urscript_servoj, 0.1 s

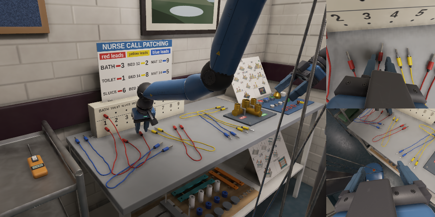R joints -24 -17 128 40 -94 -62, 285 34 1042, -6 68 -73, 100 9 0, 94. L joints 58 9 68 13 -56 -33, 368 597 817, 35 21 -91, 51 -86 0, 30. Torso joints 817. Base. Camera -560 358 1269, 93 14 -35, 15 -99 0
servoj([-0.4218, -0.2935, 2.2409, 0.7031, -1.6343, -1.0794]) # right
rq_move(0) # right
servoj([1.0115, 0.1590, 1.1864, 0.2268, -0.9810, -0.5706]) # left
rq_move(175) # left
set_torso([0.817])
set_base([0.000, 0.000, 0.0000])

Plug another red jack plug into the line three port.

servoj([1.0113, 0.1854, 1.1042, 0.2424, -0.9266, -0.5818]) # left
set_base([0.000, 0.000, -0.0003])
